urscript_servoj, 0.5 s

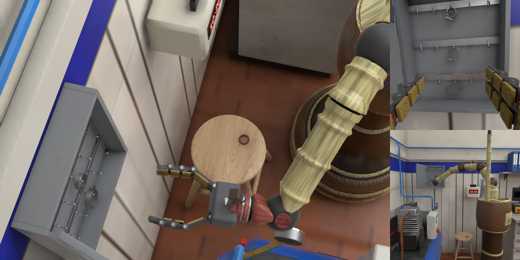R joints -25 35 44 43 -111 72 -52, 913 141 1334, 78 -61 12, -62 -79 -1, 100. Torso joints 379. Camera 948 515 2594, -13 -34 -93, -86 50 -6
servoj([-0.4356, 0.6109, 0.7740, 0.7537, -1.9445, 1.2541, -0.8989])
rq_move(62)
set_torso([0.379])

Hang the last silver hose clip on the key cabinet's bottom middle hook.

halt
